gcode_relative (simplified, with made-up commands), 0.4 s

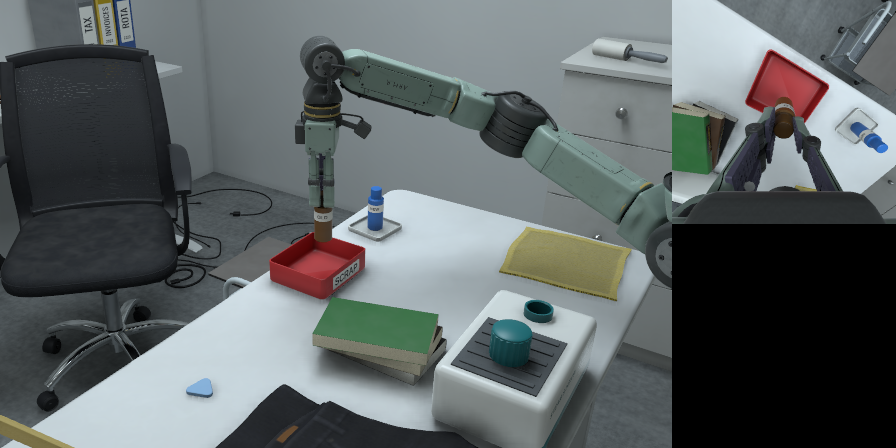R 828 147 175, 0 -1 -100, 48 -88 0, 22. Base. Camera 158 1101 694, 50 -74 -45, -83 -56 1

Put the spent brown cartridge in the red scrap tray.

G91 G1 X-0.2 Y0.3 Z-56.3 A0.3 B-0.2 C0.0 S17.6
